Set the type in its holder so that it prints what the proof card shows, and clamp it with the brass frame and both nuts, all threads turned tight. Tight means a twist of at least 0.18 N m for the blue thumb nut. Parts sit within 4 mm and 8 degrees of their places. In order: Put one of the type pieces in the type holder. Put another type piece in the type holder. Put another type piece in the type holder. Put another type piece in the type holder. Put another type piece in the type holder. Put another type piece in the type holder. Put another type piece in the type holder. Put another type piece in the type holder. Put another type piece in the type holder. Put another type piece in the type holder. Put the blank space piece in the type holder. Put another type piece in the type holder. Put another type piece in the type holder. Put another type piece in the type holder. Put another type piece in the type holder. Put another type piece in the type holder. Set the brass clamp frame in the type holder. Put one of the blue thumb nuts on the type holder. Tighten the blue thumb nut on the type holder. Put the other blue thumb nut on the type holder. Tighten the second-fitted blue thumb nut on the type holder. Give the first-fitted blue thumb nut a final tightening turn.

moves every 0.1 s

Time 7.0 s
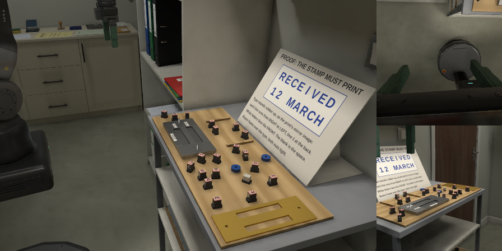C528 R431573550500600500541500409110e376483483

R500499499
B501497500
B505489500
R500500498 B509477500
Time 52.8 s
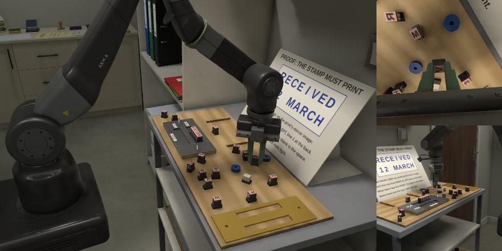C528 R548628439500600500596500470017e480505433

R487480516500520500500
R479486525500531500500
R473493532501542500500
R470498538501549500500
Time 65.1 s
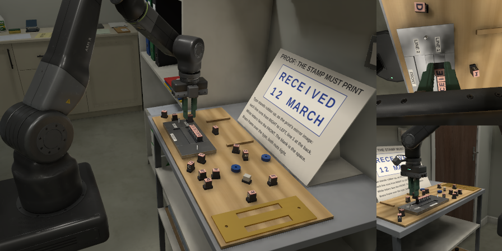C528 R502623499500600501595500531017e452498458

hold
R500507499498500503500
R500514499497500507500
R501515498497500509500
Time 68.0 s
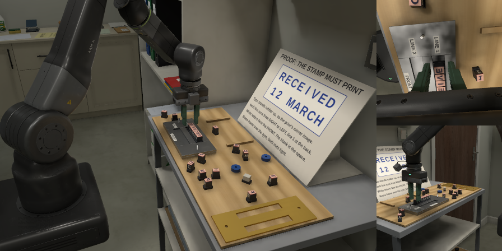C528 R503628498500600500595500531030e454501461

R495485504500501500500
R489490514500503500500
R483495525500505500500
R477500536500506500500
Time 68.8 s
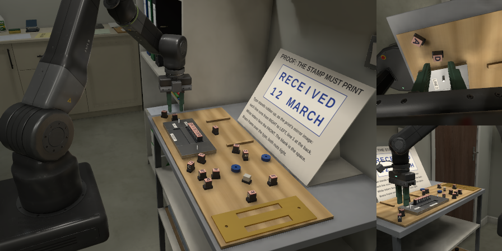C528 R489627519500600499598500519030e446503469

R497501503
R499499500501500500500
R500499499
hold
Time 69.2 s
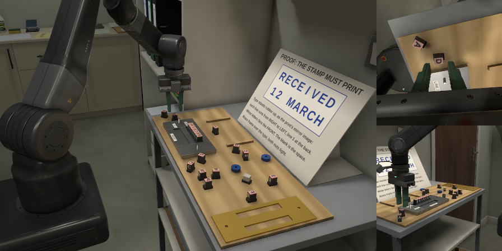C528 R489627520500600500598500518030e446503470

R499507499500501500500
R499515499500502500500
R499518499
R500514499
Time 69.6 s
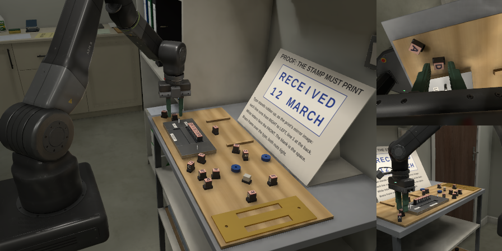C528 R489633520500600500599500517030e447506473

R500508498
hold
hold
R499499499
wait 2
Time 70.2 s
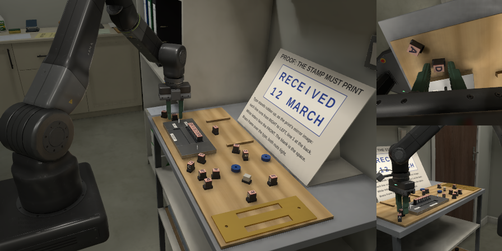C528 R489634520500600500599500517030e448507474

hold
R500499498
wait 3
R499499498501500500482
hold
R500499498500500500500
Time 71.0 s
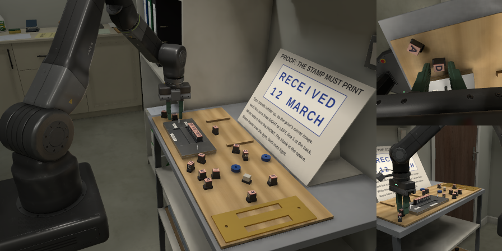C528 R489634520500600501599500517030e448507473

R500499499
hold
hold
R500496499
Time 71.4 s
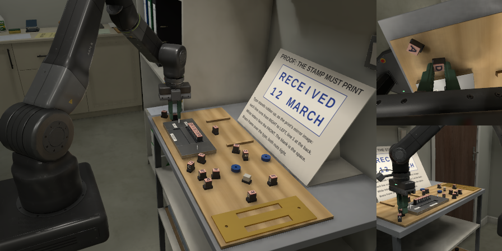C528 R489634520500600500599500517017e448507474

R500489499
R500482499500501500500
R499477498500503500500
R500476496500509500500
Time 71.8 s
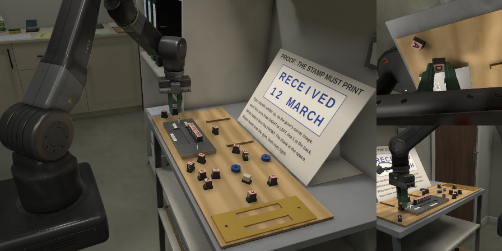C528 R489627519500600500599500513017e446504470

R502479495500519500500
R504485493500530500500
R505492490500541500500
R507497488500549500500
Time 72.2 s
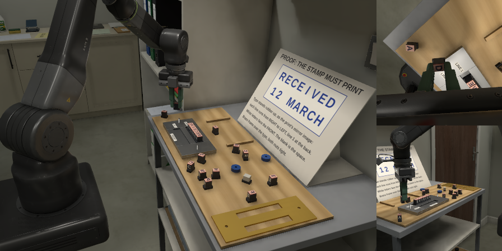C528 R491622516500600500593500464017e445501466

R507500488500552500500
R507500489500552500500
R506499489500552500500
R507499488501552500500
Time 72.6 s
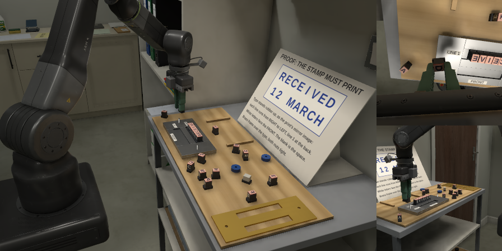C528 R494622512500600500542500409017e447500464

R507499488501552500500
R506499488500552500500
R506499488500552500500
R506500489500552500500
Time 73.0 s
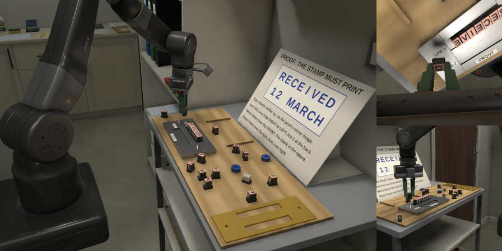C528 R497622507500600500468500405017e448499462

R507501489500552500500
R507501489500550500500
R506502489500546500500
R504502491500539500500
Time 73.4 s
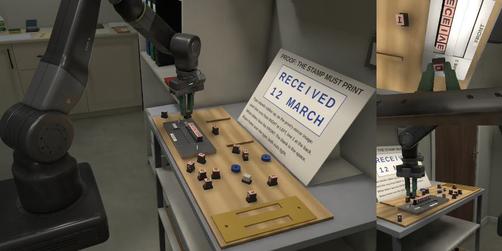C528 R500623503500600500414500449017e450499460

R503501493500528500500
R502500495500517499500
R500500497500508499500
R499500499500502500500
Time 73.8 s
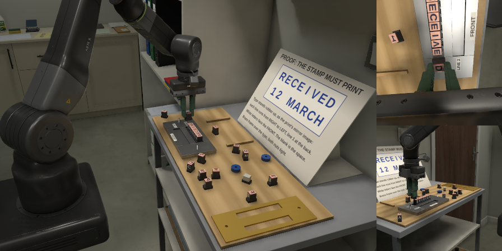C528 R501623502500600500405501469017e451499460

hold
hold
R500506500499500504500
R501513500498500508500
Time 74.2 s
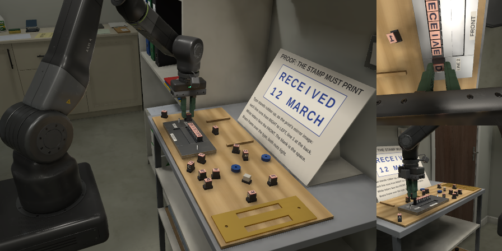C528 R501625502496600499405496469017e452500461

R502514500497500509500
R501510498498500507500
R500506496499500504500
R500502495
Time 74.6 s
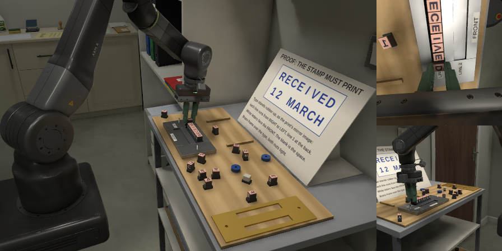C528 R502630502488599496406487469017e457505464

R500502497
R500502499
R501502499
R502500500
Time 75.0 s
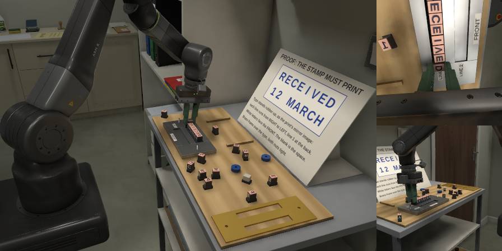C528 R502631501488599496406487469017e458505465

R501500499501500496500
R500501499503500492500
R499503499503500491500
R499503500503500492500
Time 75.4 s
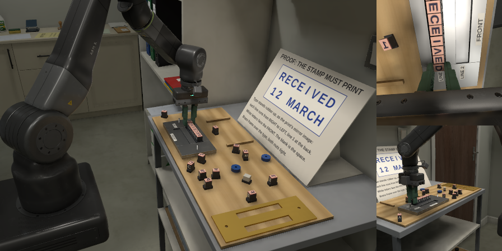C528 R502632501497600499405497469017e456504464

R499501500
hold
hold
R500500499500500499513
hold
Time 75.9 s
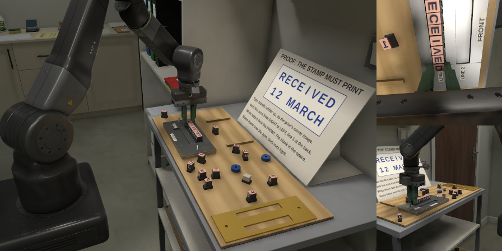C528 R502632502500600500405500469017e454503464

hold
hold
R499498499
R499492499
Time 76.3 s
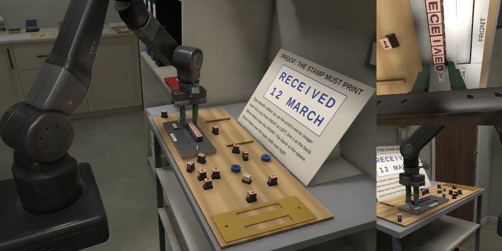C528 R502632502500600500405500469030e454503464

R499485499
R500482498500498500500
R502484498500494500500
R507491498500485500500
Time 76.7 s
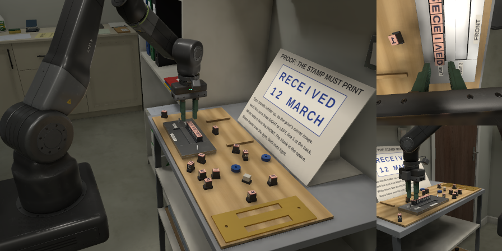C528 R502626501500600500406500465030e452500461

R512497497500475500500
R517499495500464500500
R521499494500456500500
R523499494500452500500
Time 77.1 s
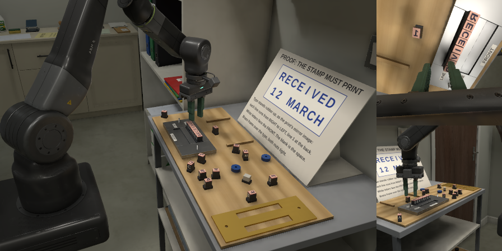C528 R509625500500600500434500425030e456501460

R523500494500451500500
R522500494500450500500
R522501494500451500500
R521502494500455500500
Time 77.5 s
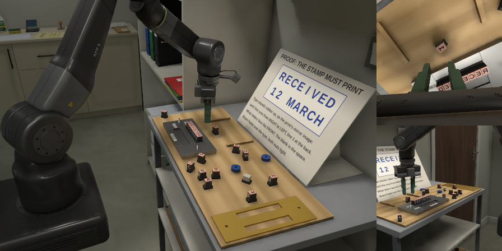C528 R519625498500600500500500400030e462504460

R519503495500460499500
R513503496500470499500
R508502497500481500500
R503501498500491500500
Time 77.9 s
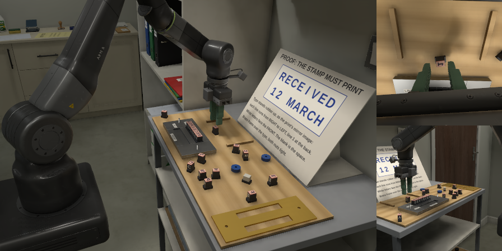C528 R525627497500600500544500410030e466507460

hold
hold
hold
R500508499
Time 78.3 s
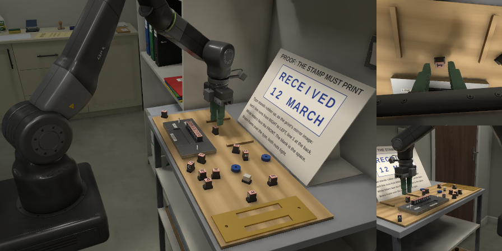C528 R526627496500600500546500411030e466507460

R500516499
R500518499
R500513499
hold
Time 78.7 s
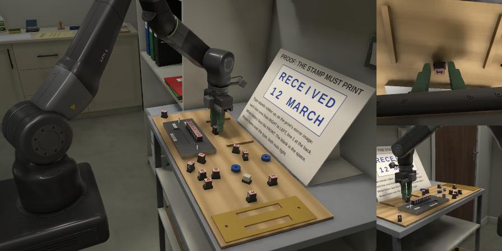C528 R526634496500600500546500411030e469510463

R500501499
hold
hold
R499499499500501500482
hold
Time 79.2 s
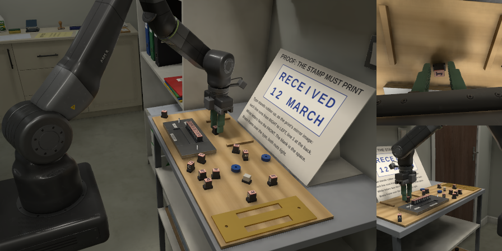C528 R526634496500600500545500411030e469510463

R499499499500500500500
hold
hold
hold
R500496499
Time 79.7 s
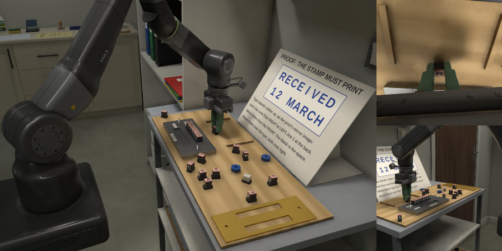C528 R526634496500600500545500411017e469510463

R500489499
R498481499500499500500
R496476497500496500500
R492476494500489500500
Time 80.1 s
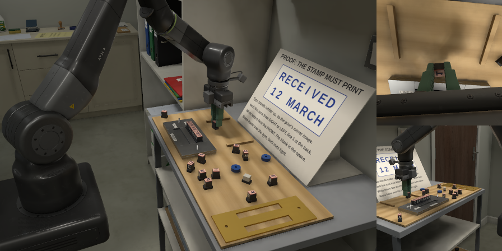C528 R525627496500600500547500412017e466507460

R486480489500480500500
R478487483500469500500
R471494477500458500500
R466498474500452500500
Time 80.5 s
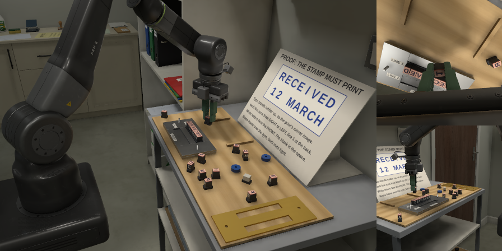C528 R517622490500600500580500440017e459500454

R465500473500450500500
R467501474500452500500
R470502476499456500500
R476502480499464500500
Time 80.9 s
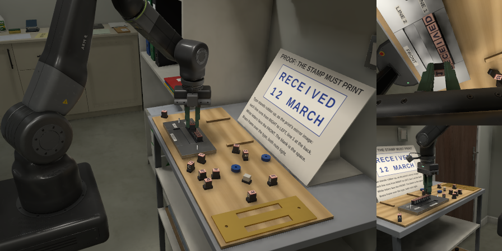C528 R503622479500600500600500506017e451493448

R483502487500475500500
R490501492500486501500
R495500497500494500500
hold
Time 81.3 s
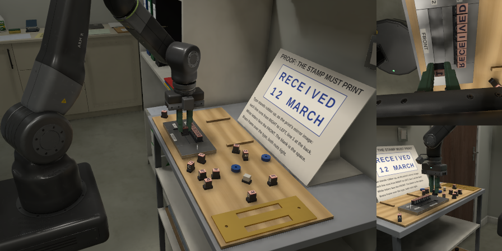C528 R498623475500600500595500531017e449492446

R500500499500500500500
hold
hold
R499499500
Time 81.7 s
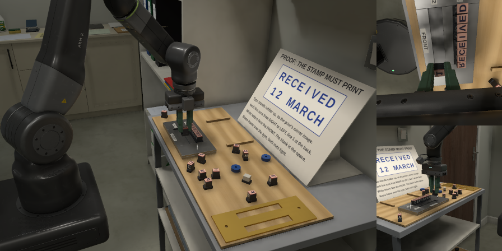C528 R498623475500600500595500531017e449492446

hold
R499499500
R499499500
hold
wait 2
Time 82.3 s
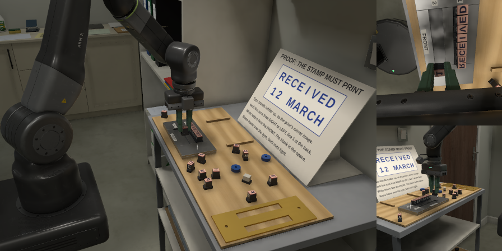C528 R498623476500600500595500531017e449492446

R500507499499500504500
R501514498498500507500
R502515498497500509500
R502511498498500508500
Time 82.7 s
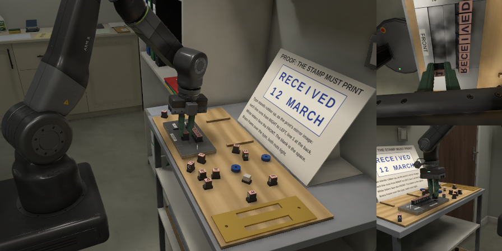C528 R499628475490599497595511530017e454495450

R501508498
R500505498499500501500
R500502499
R501501500500500499500
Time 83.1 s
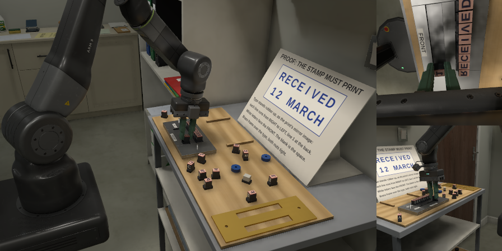C528 R499630475488599496594513530017e457498452

R501501499502500496500
R500501498503500493500
R500502498503500491500
R499503498502500492500
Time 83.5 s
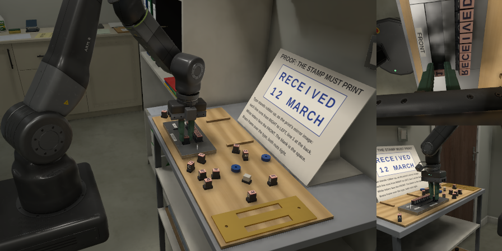C528 R499631474497600499595503531017e455496451

R499502498502500495500
hold
R500500499500500500500
hold
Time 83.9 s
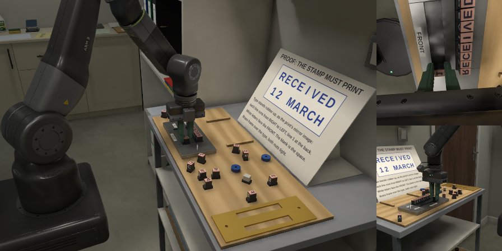C528 R499632474500600500595500531017e454496450

R500500499500500500513
hold
hold
hold
hold
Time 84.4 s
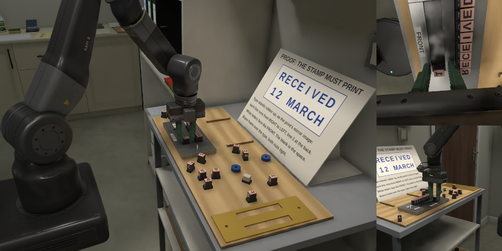C528 R499632474500600500595500531030e454496450

hold
R499498499
R499492499
R499486499
R500484498500502500500
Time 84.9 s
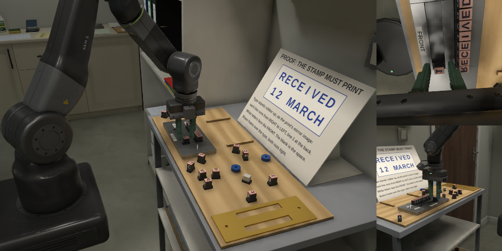C528 R499629474500600500595500531030e452494449

R502485495500506500500
R506491488500513500500
R510497481500522500500
R515500473500532500500
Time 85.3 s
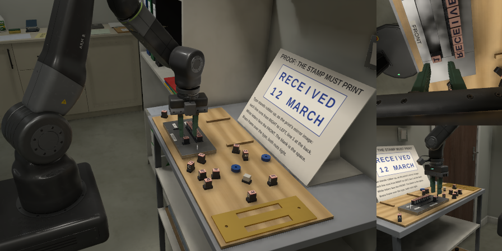C528 R502625470500600500599500512030e452493445

R519500468500539500500
R519501467500539500500
R516502470500535500500
R511503478500526500500
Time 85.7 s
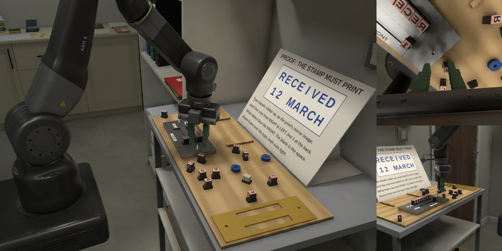C528 R509626456500600501591501458030e457493439

R507503486499517499500
R503502493499508499500
hold
R499500500500500500500
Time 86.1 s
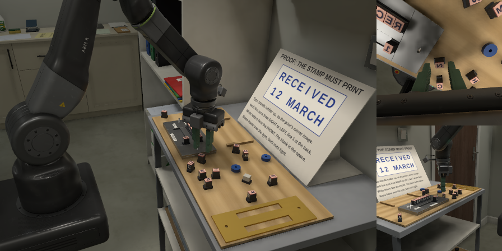C528 R511627453500600500583500444030e459493438

hold
hold
hold
R500507499
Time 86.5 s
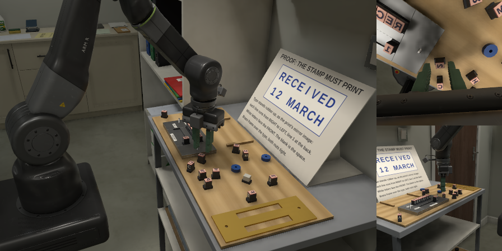C528 R512627453500600500583500445030e459493438

R500514499
R500515499
R499511499
R499506499
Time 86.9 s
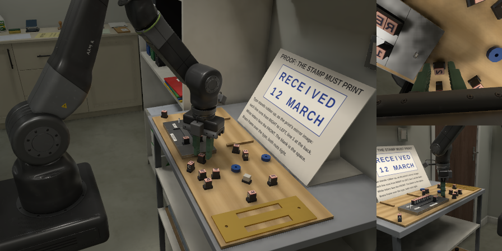C528 R512633453500600500583500445030e463496441

hold
R499499500
hold
R499499500500500500482
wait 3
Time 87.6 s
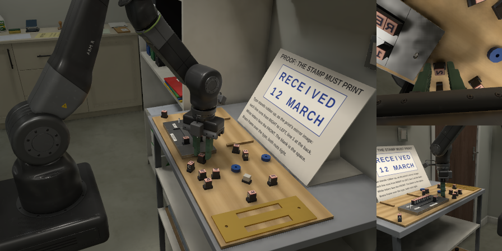C528 R512633453500600500583500445018e463496441

hold
hold
R499498499
R499492499
R499485500
